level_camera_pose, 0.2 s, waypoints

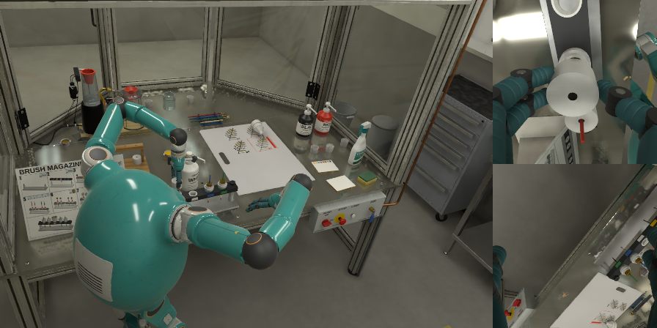R 180 990 1055, -31 91 26, -86 -39 34, 126, tips 0 -75 146, 12 74 147, -12 74 147. L -182 1137 1403, -1 100 1, 27 1 -96, 37, tips 0 27 145, 12 -26 146, -12 -27 146. Base. Camera 1334, 6 58 81, 99 -11 0
R545747514469591526414461534126t500500500i500500500m500500500 L454784601499600501527501404037t500500500i500500500m500500500 B500500500

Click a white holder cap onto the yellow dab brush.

L454786601499600501527501404021t500482494i500513496m500516495
